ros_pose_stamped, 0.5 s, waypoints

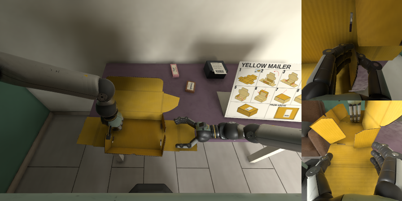R 409 -136 38, 11 94 -33, 98 -5 17, 100, tips 0 -60 145, 23 58 146, 0 58 147, -23 58 147. L 459 188 26, 19 12 -97, 4 99 13, 0, tips 0 10 144, 23 -4 144, 0 -5 145, -23 -7 146. Base. Head 0 52. Camera 127 -2 660, 61 0 -79, 0 -100 0
right_pose: {position: {x: 0.4092, y: -0.1357, z: 0.0377}, orientation: {x: -0.557, y: -0.597, z: -0.464, w: 0.344}}
right_gripper: {position: 0.1001}
right_thumb: {thumb_x: 0.0000, thumb_y: -0.0599, thumb_z: 0.1453}
right_index: {index_x: 0.0230, index_y: 0.0584, index_z: 0.1464}
right_middle: {middle_x: 0.0000, middle_y: 0.0578, middle_z: 0.1469}
right_ring: {ring_x: -0.0230, ring_y: 0.0580, ring_z: 0.1467}
left_pose: {position: {x: 0.4591, y: 0.1883, z: 0.0261}, orientation: {x: 0.027, y: 0.993, z: 0.064, w: 0.095}}
left_gripper: {position: 0.0000}
left_thumb: {thumb_x: 0.0000, thumb_y: 0.0098, thumb_z: 0.1439}
left_index: {index_x: 0.0230, index_y: -0.0038, index_z: 0.1442}
left_middle: {middle_x: 0.0000, middle_y: -0.0054, middle_z: 0.1450}
left_ring: {ring_x: -0.0230, ring_y: -0.0071, ring_z: 0.1457}
base: {forward: 0.0000, left: 0.0000, turn_left: 0.000}
head: {pan: 0.000, tilt: 0.909}

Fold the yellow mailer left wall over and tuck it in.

right_pose: {position: {x: 0.4098, y: -0.1358, z: 0.0371}, orientation: {x: -0.557, y: -0.596, z: -0.464, w: 0.344}}
right_gripper: {position: 0.1261}
right_thumb: {thumb_x: 0.0000, thumb_y: -0.1030, thumb_z: 0.1249}
right_index: {index_x: 0.0230, index_y: 0.1023, index_z: 0.1282}
right_middle: {middle_x: 0.0000, middle_y: 0.1015, middle_z: 0.1287}
right_ring: {ring_x: -0.0230, ring_y: 0.1016, ring_z: 0.1286}
left_pose: {position: {x: 0.4590, y: 0.1890, z: 0.0180}, orientation: {x: 0.025, y: 0.993, z: 0.064, w: 0.091}}
left_thumb: {thumb_x: 0.0000, thumb_y: -0.0094, thumb_z: 0.1341}
left_index: {index_x: 0.0230, index_y: 0.0025, index_z: 0.1418}
left_middle: {middle_x: 0.0000, middle_y: 0.0032, middle_z: 0.1417}
left_ring: {ring_x: -0.0230, ring_y: 0.0031, ring_z: 0.1417}
base: {forward: 0.0000, left: -0.0002, turn_left: 0.000}
